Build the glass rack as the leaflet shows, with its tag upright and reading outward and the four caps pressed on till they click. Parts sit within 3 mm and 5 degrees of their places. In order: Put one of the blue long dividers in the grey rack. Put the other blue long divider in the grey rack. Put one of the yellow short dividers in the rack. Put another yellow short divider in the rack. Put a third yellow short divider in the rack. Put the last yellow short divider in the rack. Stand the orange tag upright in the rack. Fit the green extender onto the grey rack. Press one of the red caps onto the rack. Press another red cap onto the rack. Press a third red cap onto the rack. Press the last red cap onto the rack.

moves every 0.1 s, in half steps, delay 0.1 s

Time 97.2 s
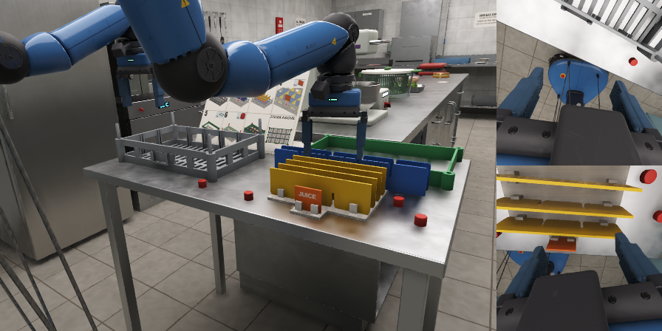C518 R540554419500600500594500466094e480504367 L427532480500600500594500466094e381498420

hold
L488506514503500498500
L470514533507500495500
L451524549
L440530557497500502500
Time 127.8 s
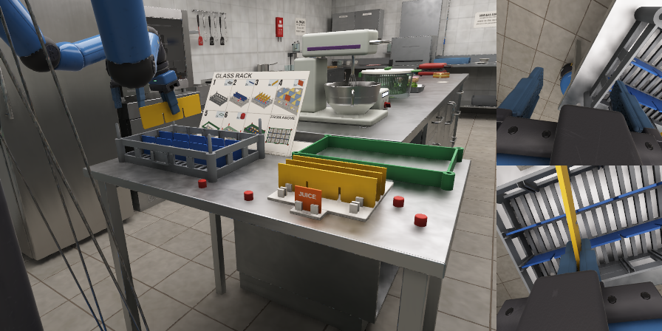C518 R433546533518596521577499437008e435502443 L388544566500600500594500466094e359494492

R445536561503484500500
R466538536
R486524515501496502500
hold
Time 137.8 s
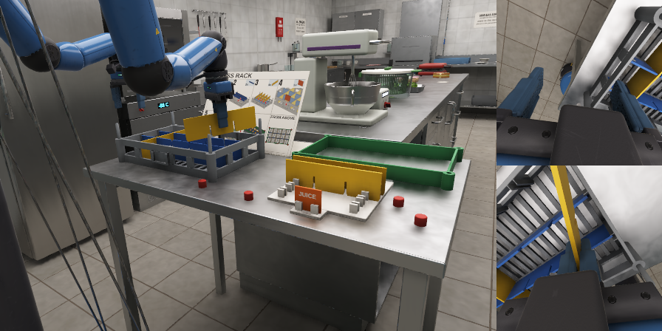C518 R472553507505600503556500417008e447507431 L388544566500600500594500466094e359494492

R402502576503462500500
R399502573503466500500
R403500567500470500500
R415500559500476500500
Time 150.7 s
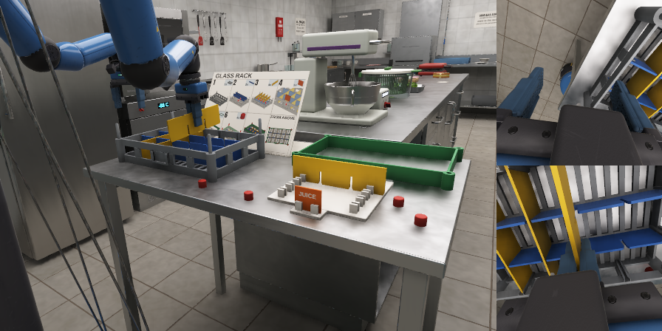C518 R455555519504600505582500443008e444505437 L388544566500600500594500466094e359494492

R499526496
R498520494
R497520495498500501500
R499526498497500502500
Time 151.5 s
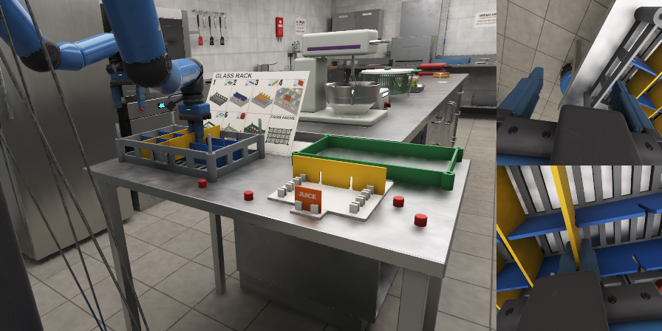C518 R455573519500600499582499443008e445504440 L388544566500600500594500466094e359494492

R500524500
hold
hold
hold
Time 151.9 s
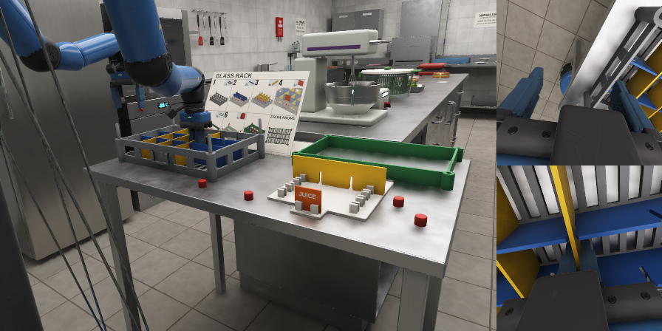C518 R455576519500600500582500443008e445504441 L388543566500600500594500466094e359494492

R500500500500500500516
hold
hold
hold
hold
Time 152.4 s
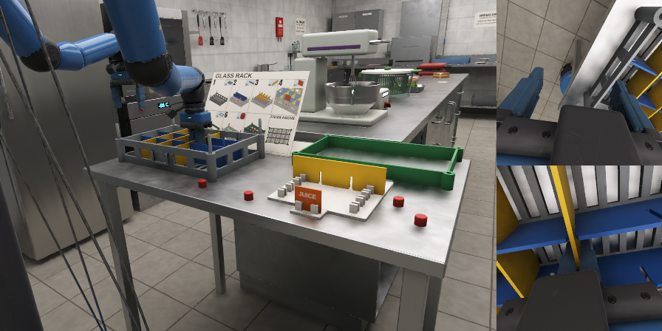C518 R455576519500600500582500443019e445504441 L388544566500600500594500466094e359494492

hold
R500496500
R500474500
R500448500
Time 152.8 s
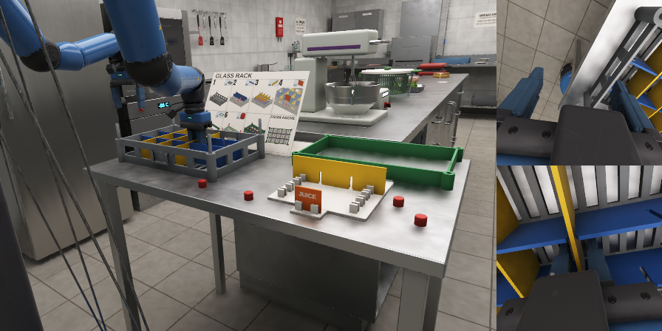C518 R455575519500600500582500443024e445504440 L388544566500600500594500466094e359494492

R502434499
R504436495
R519452482498506501500
R539470468498512501500
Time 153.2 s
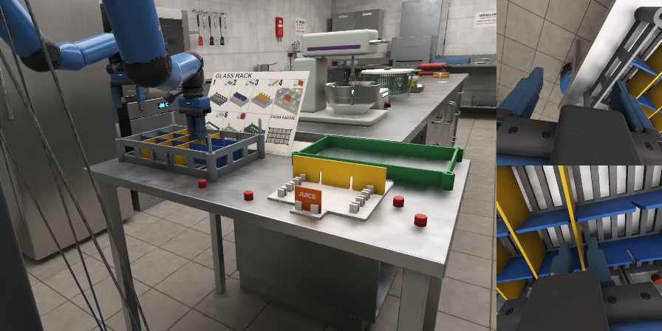C518 R456562518500600500582500442024e446505438 L388544566500600500594500466094e359494492

R562482449500522500500
R584488434500530500500
R591494427500538500500
R592498426500544500500
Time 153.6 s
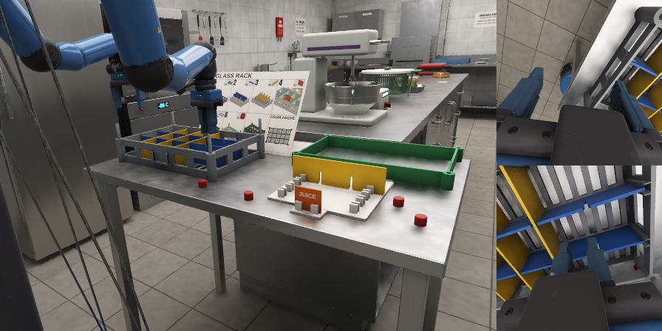C518 R471558506500600500569501428024e448507429 L388544566500600500594500466094e359494492

R591502424497548500500
R591504427497550500500
R591504427499552498500
R591506427499554498500
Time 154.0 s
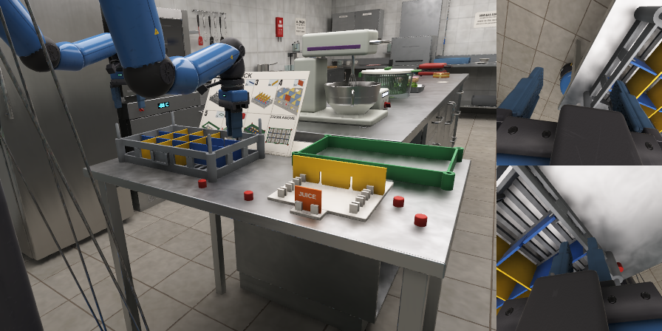C518 R491558491499600500539500408024e451508422 L388543566500600500594500466094e359494492

R592506426499556498500
R593506428499556498500
R593506428499554498500
R592508426499552498500
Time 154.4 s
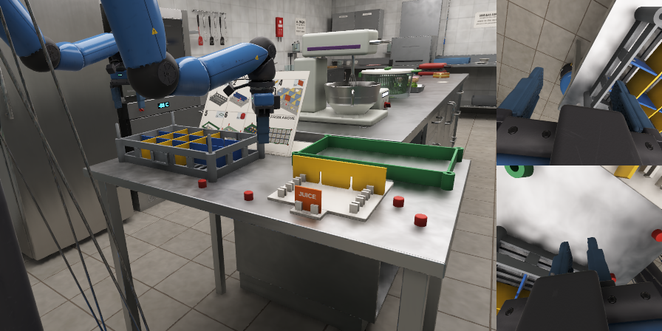C518 R512560475499600500498500400024e455508420 L388543566500600500594500466094e359494492

R592508426499550498500
R593506428499548498500
R593506428499544498500
R592506429500538500500
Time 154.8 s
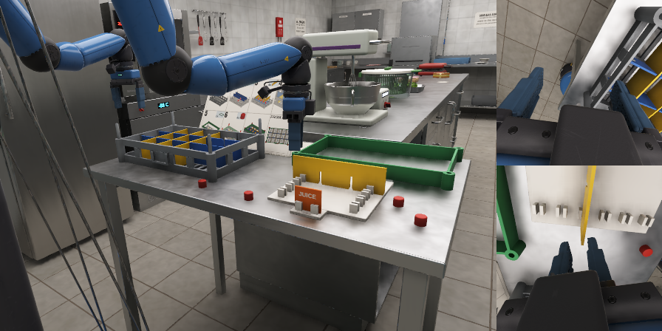C518 R532561459499600500461500408024e464506420 L388544566500600500594500466094e359494492

R584504434500530500500
R567504446499522498500
R539502468
hold
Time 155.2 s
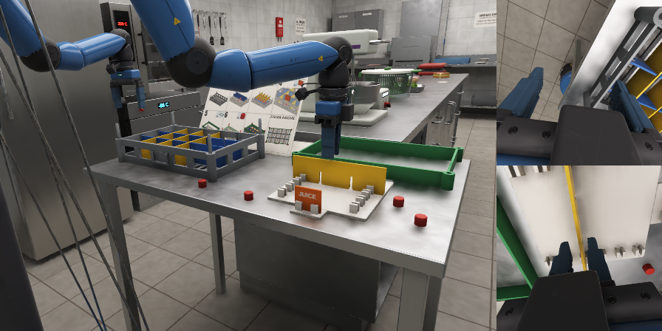C518 R548563446499600501443500418024e474503419 L389543566500600500594500466094e359494492

R500498500499500498500
hold
R498502501
R498520501
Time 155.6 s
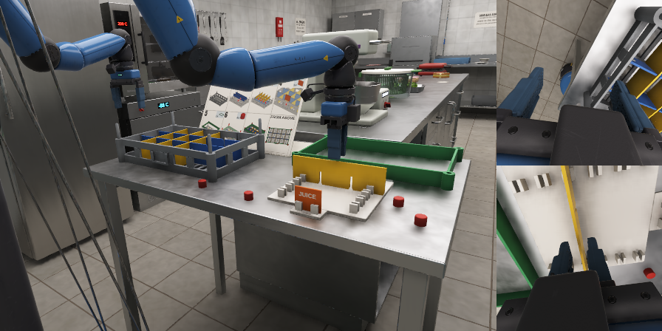C518 R549562446500600500443500418024e474503419 L388544566500600500594500466094e359494492

R500536503499502498500
R501546502
R500546500
R499538498
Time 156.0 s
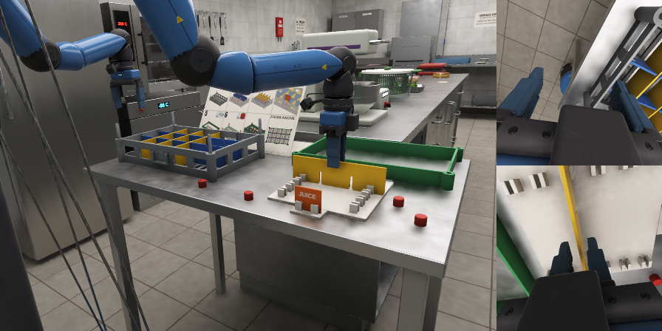C518 R549571446500600499443500418024e474503420 L388543566500600500594500466094e359494492

R500528500
R500516500
hold
hold
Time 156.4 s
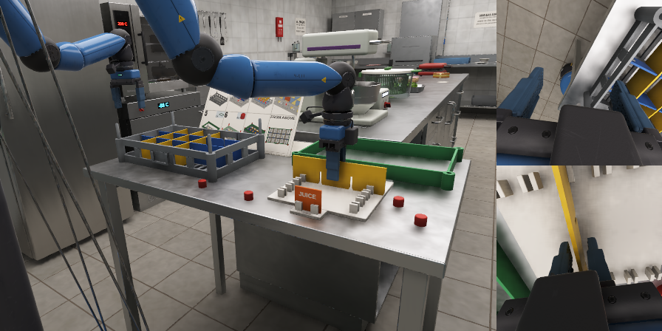C518 R549576446500600500442500418024e475503420 L388544566500600500594500466094e359494492

hold
R500498500500500500476
hold
hold
hold
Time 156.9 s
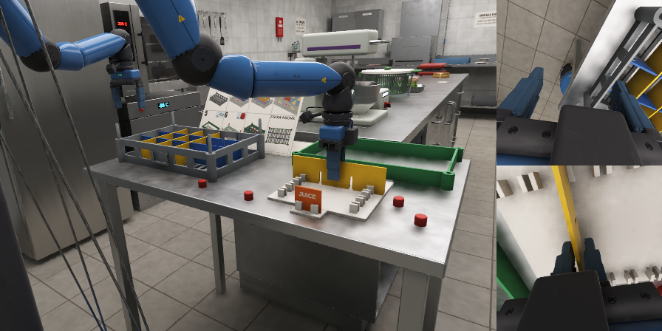C518 R549576446500600500442500418009e475503420 L388544566500600500594500466094e359494492

hold
hold
R500486500
R500460500
R496446505500498500500
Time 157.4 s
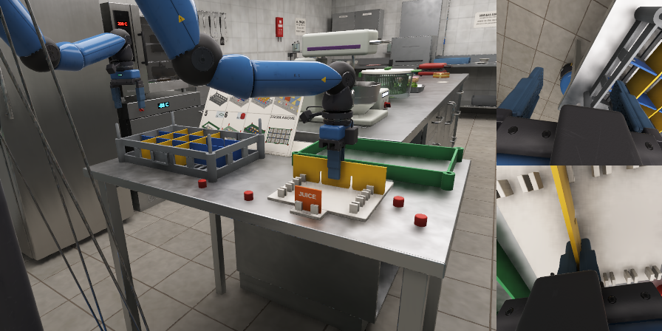C518 R549574446501600500443500418008e474503420 L388544566500600500594500466094e359494492

R489446515500496500500
R474450536500488500500
R455450561500476500500
R443454579500466500500
